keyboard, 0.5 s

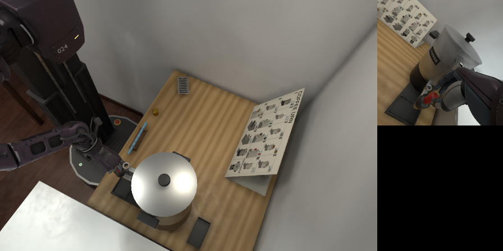R -212 900 314, 0 100 0, 86 0 -51, 17, tips 13 25 105, 20 54 105, 5 54 106, -9 34 55, -18 33 50. Base. Camera 1152, 4 88 47, 100 -5 0

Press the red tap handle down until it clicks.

> f1 x17 thumb 1 10 -2 index -1 -7 0 middle 0 -8 -1
